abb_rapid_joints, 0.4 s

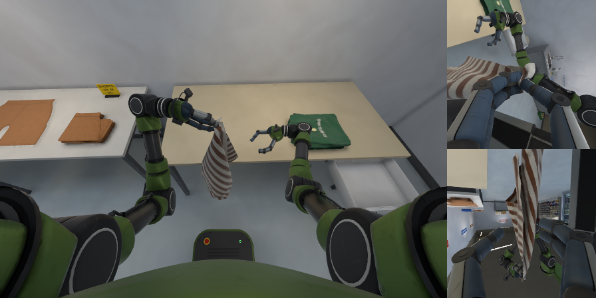R joints 19 28 60 79 -95 163, 563 -176 1033, -45 85 -29, -88 -48 -5, 58, tips 0 -38 146, 12 37 146, -12 37 147. L joints 5 20 119 114 -97 124, 457 30 1310, -7 -88 -47, -40 -41 82, 0, tips 0 5 142, 12 -7 145, -12 -5 143. Torso joints 722. Base. Head 0 57. Camera 105 -1 1714, 54 0 -84, 0 -100 0
T_ROB_R: MoveAbsJ [18.9,27.7,59.6,79.1,-95.3,162.7], vmax, fine, tool0;
T_ROB_R: g_MoveTo 57.8;
T_ROB_R: Set_thumb [0.0,-37.9,145.5];
T_ROB_R: Set_index [11.5,36.8,146.5];
T_ROB_R: Set_middle [-11.5,37.2,146.7];
T_ROB_L: MoveAbsJ [4.8,20.2,118.9,113.8,-97.4,123.6], vmax, fine, tool0;
T_ROB_L: g_MoveTo 0.0;
T_ROB_L: Set_thumb [0.0,4.6,141.5];
T_ROB_L: Set_index [11.5,-7.0,144.6];
T_ROB_L: Set_middle [-11.5,-5.2,143.2];
Set_torso [722.1];
Set_base [0.0,0.0,0.0];
Set_head [0.1,57.4];

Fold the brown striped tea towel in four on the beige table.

T_ROB_R: MoveAbsJ [15.1,21.0,68.2,79.4,-92.0,165.4], vmax, fine, tool0;
T_ROB_R: g_MoveTo 31.1;
T_ROB_R: Set_thumb [0.0,-25.8,143.8];
T_ROB_R: Set_index [11.5,27.1,145.0];
T_ROB_R: Set_middle [-11.5,26.9,145.2];
T_ROB_L: Set_thumb [0.0,-16.0,128.7];
T_ROB_L: Set_index [11.5,10.3,135.4];
T_ROB_L: Set_middle [-11.5,11.1,135.1];
Set_head [-0.1,57.5];
